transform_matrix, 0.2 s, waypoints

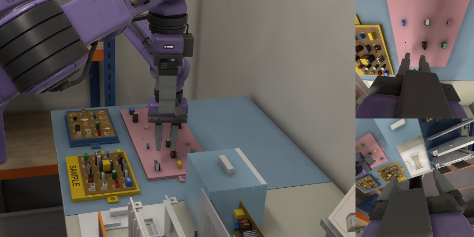R 413 -241 1115, 0 0 -100, -28 -96 0, 94. L 515 7 863, -1 1 -100, 96 -29 -1, 27. Base. Camera 106 -1045 1484, 35 83 -44, 93 -36 4
right matrix: 0.960 -0.279 0.000 0.413 -0.279 -0.960 -0.001 -0.241 0.000 0.001 -1.000 1.115; gripper: 0.094
left matrix: 0.288 0.958 -0.010 0.515 0.958 -0.288 0.014 0.007 0.011 -0.013 -1.000 0.863; gripper: 0.027
base: 0.000 0.000 0.000

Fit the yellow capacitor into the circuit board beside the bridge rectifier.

right matrix: 0.960 -0.279 0.000 0.413 -0.279 -0.960 0.000 -0.240 0.000 0.000 -1.000 1.115
left matrix: 0.111 0.994 0.002 0.538 0.994 -0.111 0.006 -0.026 0.006 0.001 -1.000 0.851
